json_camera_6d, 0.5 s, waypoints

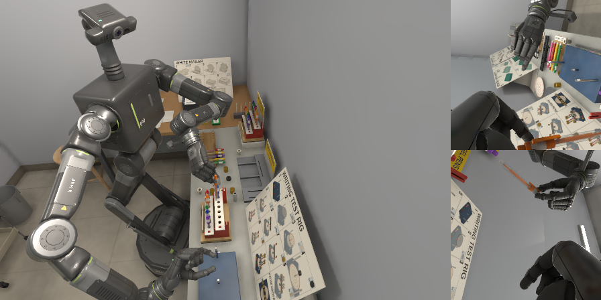R -41 325 679, 98 -12 -17, -5 -92 39, 9, tips 15 30 124, 16 64 125, 6 44 74, -10 41 66, -21 39 60. L -38 99 823, 70 61 38, 15 -64 76, 2, tips 15 -34 124, 16 -57 125, 7 -45 62, -10 -42 56, -22 -42 51. Base. Camera 928, -4 -74 -67
{"right": {"position": [-0.041, 0.325, 0.679], "rotation": [0.202, 0.376, 0.904, -0.045, -0.919, 0.392], "gripper": 0.009, "thumb": [0.015, 0.030, 0.124], "index": [0.016, 0.064, 0.125], "middle": [0.006, 0.044, 0.074], "ring": [-0.010, 0.041, 0.066], "little": [-0.021, 0.039, 0.060]}, "left": {"position": [-0.038, 0.099, 0.823], "rotation": [-0.699, 0.475, 0.535, 0.145, -0.638, 0.756], "gripper": 0.002, "thumb": [0.015, -0.034, 0.124], "index": [0.016, -0.057, 0.125], "middle": [0.007, -0.045, 0.062], "ring": [-0.010, -0.042, 0.056], "little": [-0.022, -0.042, 0.051]}, "base": [0.000, 0.000, 0.000]}

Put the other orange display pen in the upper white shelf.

{"right": {"position": [-0.042, 0.324, 0.679], "rotation": [0.203, 0.376, 0.904, -0.046, -0.919, 0.392], "gripper": 0.010, "thumb": [0.015, 0.030, 0.124], "index": [0.015, 0.065, 0.125], "middle": [0.006, 0.044, 0.073], "ring": [-0.010, 0.041, 0.066], "little": [-0.021, 0.039, 0.060]}, "left": {"position": [-0.034, 0.169, 0.818], "rotation": [-0.616, 0.528, 0.584, 0.132, -0.662, 0.738], "gripper": 0.000, "thumb": [0.016, -0.046, 0.120], "index": [0.018, -0.047, 0.122], "middle": [0.007, -0.045, 0.062], "ring": [-0.011, -0.043, 0.056], "little": [-0.021, -0.042, 0.051]}, "base": [0.000, 0.000, 0.000]}
